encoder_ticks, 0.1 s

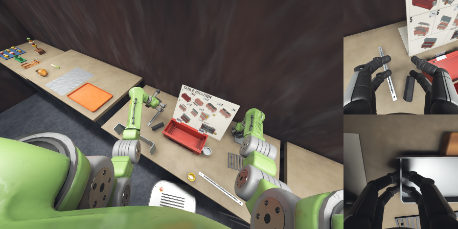R joints 23 33 23 21 27 -91 108, 582 -404 3, 0 0 -100, -24 -97 0, 0, tips 18 -5 145, 18 7 146, -18 6 145, -18 -6 145. L joints 12 -5 59 49 57 -97 69, 633 192 160, 43 -38 -82, -65 -76 1, 43, tips 19 30 146, 18 -29 147, -18 -29 147, -18 29 147. Torso joints 802. Base. Camera 107 12 819, 57 11 -81, 18 -98 0
2304,2422,2307,2289,2357,1010,3281,0,18,-5,145,18,7,146,-18,6,145,-18,-6,145,2180,1996,2717,2608,2699,940,2832,43,19,30,146,18,-29,147,-18,-29,147,-18,29,147,802,0,0,2048

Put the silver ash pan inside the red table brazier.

2311,2347,2355,2347,2376,967,3198,1,18,28,121,18,-39,107,-18,-37,108,-18,38,108,2180,1996,2715,2608,2697,943,2830,43,19,30,146,18,-29,147,-18,-29,147,-18,29,147,803,0,0,2048
